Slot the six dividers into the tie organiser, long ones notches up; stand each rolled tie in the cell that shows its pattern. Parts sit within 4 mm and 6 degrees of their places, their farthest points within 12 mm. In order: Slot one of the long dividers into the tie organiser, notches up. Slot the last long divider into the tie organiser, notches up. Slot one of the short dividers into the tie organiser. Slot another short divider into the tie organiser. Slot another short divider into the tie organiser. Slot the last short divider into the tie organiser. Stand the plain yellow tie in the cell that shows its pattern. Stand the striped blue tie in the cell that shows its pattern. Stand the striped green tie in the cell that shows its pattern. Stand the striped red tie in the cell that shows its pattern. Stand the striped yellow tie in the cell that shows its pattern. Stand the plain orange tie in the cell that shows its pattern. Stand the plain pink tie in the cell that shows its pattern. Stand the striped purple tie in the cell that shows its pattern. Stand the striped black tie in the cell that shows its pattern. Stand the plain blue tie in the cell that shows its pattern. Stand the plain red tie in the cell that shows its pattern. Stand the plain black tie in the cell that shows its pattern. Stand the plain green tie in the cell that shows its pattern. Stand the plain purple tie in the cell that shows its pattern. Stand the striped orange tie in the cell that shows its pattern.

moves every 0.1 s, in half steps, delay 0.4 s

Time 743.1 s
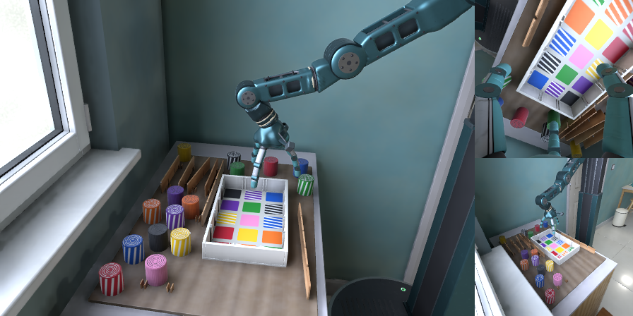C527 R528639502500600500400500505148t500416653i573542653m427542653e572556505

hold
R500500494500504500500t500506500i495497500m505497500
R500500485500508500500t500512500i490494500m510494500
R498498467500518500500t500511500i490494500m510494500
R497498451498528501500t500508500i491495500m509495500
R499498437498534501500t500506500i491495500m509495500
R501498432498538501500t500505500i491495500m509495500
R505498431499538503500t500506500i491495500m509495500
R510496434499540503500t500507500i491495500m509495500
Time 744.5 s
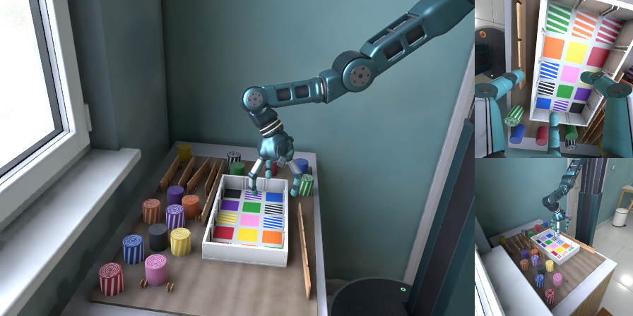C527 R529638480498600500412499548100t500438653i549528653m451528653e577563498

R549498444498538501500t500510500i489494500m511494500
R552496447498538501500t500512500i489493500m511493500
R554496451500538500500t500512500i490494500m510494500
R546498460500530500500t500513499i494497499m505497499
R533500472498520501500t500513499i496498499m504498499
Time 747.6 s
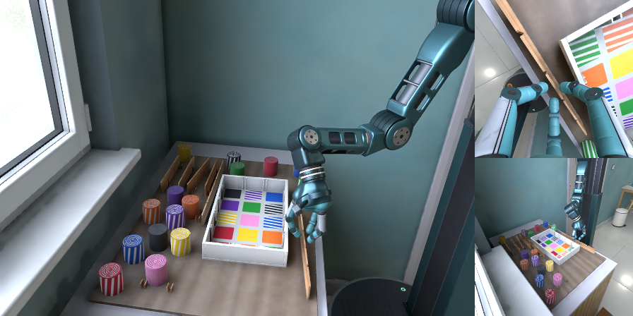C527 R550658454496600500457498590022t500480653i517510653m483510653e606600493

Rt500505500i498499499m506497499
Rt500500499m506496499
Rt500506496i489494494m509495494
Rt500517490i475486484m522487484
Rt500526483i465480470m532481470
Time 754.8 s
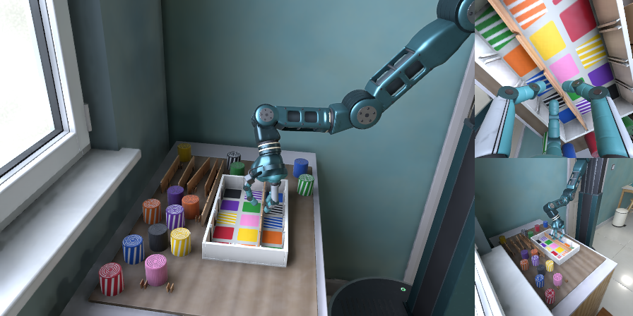C527 R525653485493600504466494594033t500476653i521512652m479512652e588590503

R502486565499538498500
R504490566499538498500
R504492566497538499500
R503494566498538501500
R503496566500538500500
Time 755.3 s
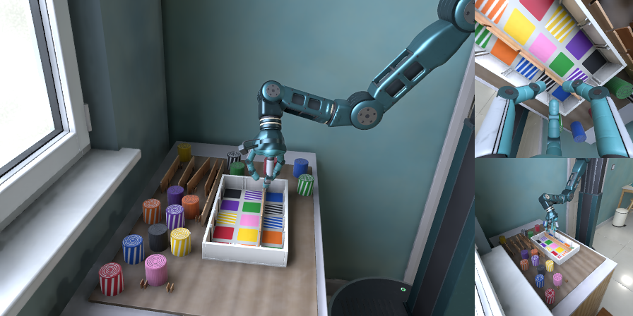C527 R526643500496600505496495600032t500476653i521512652m479512652e592593509

R504498564499538498500
R504498564499538498500
R504498564500538500500
R504498566498538501500
R504498566498538501500
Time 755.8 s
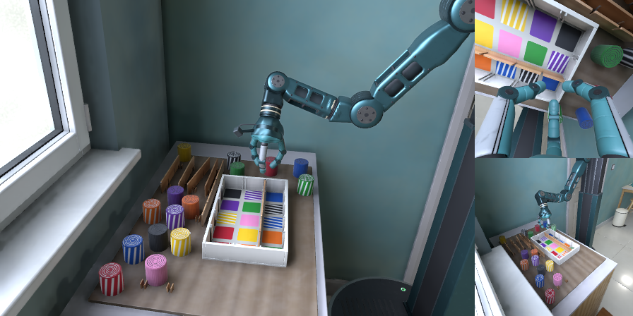C527 R527641517499600504531496595032t500476653i521512652m479512652e596595516

R504500566500538500500
R502500565500538500500
R502502565498536501500
R502500565498536501500
R504500566500538500500
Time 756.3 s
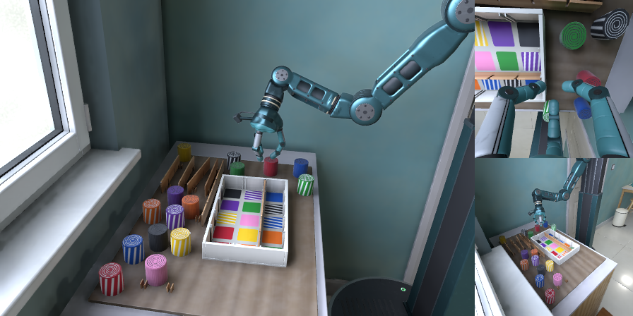C527 R528641534500600503562498579032t500476653i521512652m479512652e599596523

R504502566500538500500
R504502564501538502500
R504502564501538502500
R505500561501536502500
R504500558500532500500
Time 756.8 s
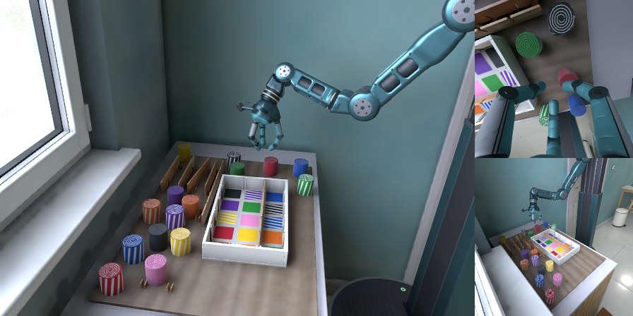C527 R529641551501600501585499553032t500476653i521512652m479512652e600595529

R501500542498524501500
R500500527500516500500
R502500512501508502500
hold
hold
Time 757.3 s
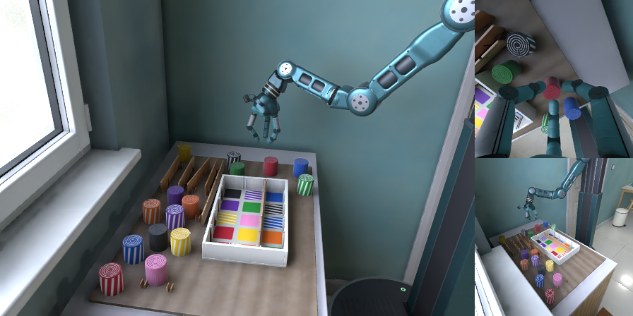C527 R530641567501600500597500524032t500476653i521512652m479512652e601593535

hold
B501500501
B505500510
B513500525
B522501544
R492504496 B529502558
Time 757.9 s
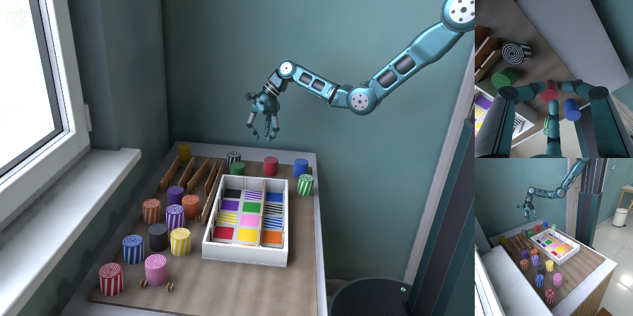C527 R530641570499600500598501519032t500476653i521512652m479512652e601593536

R492504494501500497500 B534502566
B535502567
B533502564
B528502555
B521501539
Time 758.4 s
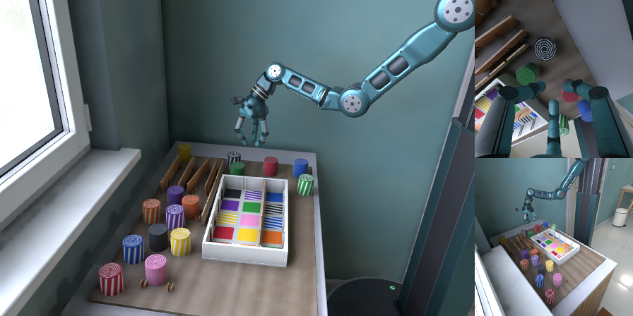C527 R516641554499600499595501530032t500476653i521512652m479512652e590593529

B512500521
R504498505
R504498507
hold
hold
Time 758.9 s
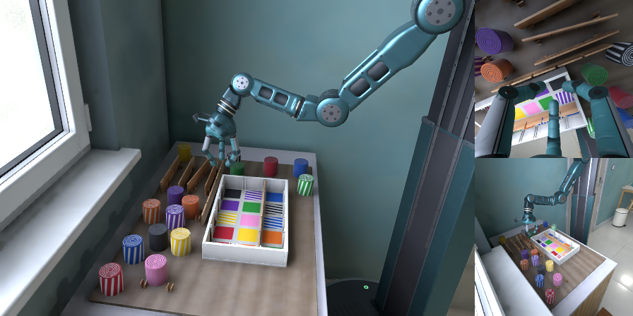C527 R492641521500600500587500549032t500476653i521512652m479512652e571593512

hold
hold
R496500495499496498500t500506500i496498500m504498500
R493496492499492498500
R486492482497486497500t500506500i496498500m504498500
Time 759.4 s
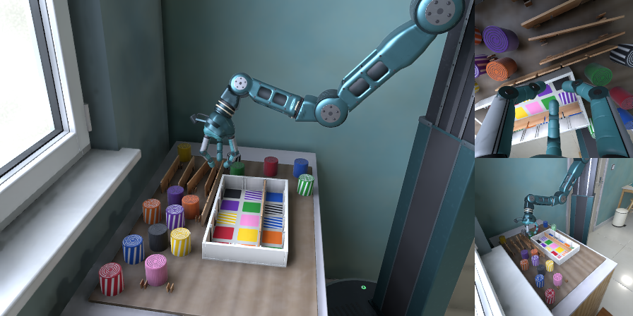C527 R492641520500600500586500550032t500476653i521512652m479512652e570593511

R479492473496478493500i496498500m504497500
R474492466497472490500i496498500
R471490461497470490500t500507497i493496497m507496497
R472488465497472490500t500501500i499499500m501499500
R478488469497474490500i500500501
